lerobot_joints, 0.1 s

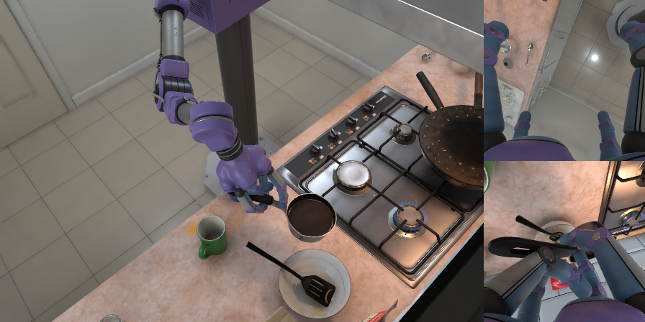R joints 51 39 70 90 -129 6, 720 -558 206, 39 15 -91, 76 49 41, 0, tips 0 33 116, 10 -6 173, 0 37 187, -9 -5 173. L joints 44 105 132 -97 120 -114, 345 357 420, 28 -10 -95, -44 -90 -3, 195, tips 0 110 179, 110 0 179, 0 -110 179, -110 0 179. Camera 1105 -930 1061, -48 39 -79, 70 71 -8
{"right_j1.pos": 50.8, "right_j2.pos": 39.1, "right_j3.pos": 70.0, "right_j4.pos": 90.3, "right_j5.pos": -129.5, "right_j6.pos": 5.8, "right_grip.pos": 0, "right_thumb_x.pos": 0.0, "right_thumb_y.pos": 33.2, "right_thumb_z.pos": 116.0, "right_index_x.pos": 9.6, "right_index_y.pos": -5.7, "right_index_z.pos": 172.9, "right_middle_x.pos": 0.0, "right_middle_y.pos": 37.5, "right_middle_z.pos": 186.7, "right_ring_x.pos": -9.4, "right_ring_y.pos": -5.4, "right_ring_z.pos": 173.0, "left_j1.pos": 44.0, "left_j2.pos": 104.9, "left_j3.pos": 131.9, "left_j4.pos": -97.1, "left_j5.pos": 119.7, "left_j6.pos": -114.4, "left_grip.pos": 100, "left_thumb_x.pos": 0.0, "left_thumb_y.pos": 109.8, "left_thumb_z.pos": 178.8, "left_index_x.pos": 109.9, "left_index_y.pos": 0.0, "left_index_z.pos": 178.8, "left_middle_x.pos": 0.0, "left_middle_y.pos": -109.9, "left_middle_z.pos": 178.8, "left_ring_x.pos": -109.9, "left_ring_y.pos": 0.0, "left_ring_z.pos": 178.8}

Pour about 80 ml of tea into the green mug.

{"right_j1.pos": 49.6, "right_j2.pos": 45.1, "right_j3.pos": 68.3, "right_j4.pos": 96.8, "right_j5.pos": -129.7, "right_j6.pos": 0.2, "right_grip.pos": 0, "right_thumb_x.pos": 0.0, "right_thumb_y.pos": 30.9, "right_thumb_z.pos": 119.7, "right_index_x.pos": -0.5, "right_index_y.pos": 0.4, "right_index_z.pos": 166.0, "right_middle_x.pos": 0.0, "right_middle_y.pos": 35.6, "right_middle_z.pos": 186.2, "right_ring_x.pos": -1.6, "right_ring_y.pos": 0.9, "right_ring_z.pos": 167.7, "left_j1.pos": 44.1, "left_j2.pos": 104.6, "left_j3.pos": 131.9, "left_j4.pos": -97.6, "left_j5.pos": 120.3, "left_j6.pos": -114.6, "left_grip.pos": 100, "left_thumb_x.pos": 0.0, "left_thumb_y.pos": 109.8, "left_thumb_z.pos": 178.8, "left_index_x.pos": 109.9, "left_index_y.pos": 0.0, "left_index_z.pos": 178.8, "left_middle_x.pos": 0.0, "left_middle_y.pos": -109.9, "left_middle_z.pos": 178.8, "left_ring_x.pos": -109.9, "left_ring_y.pos": 0.0, "left_ring_z.pos": 178.8}
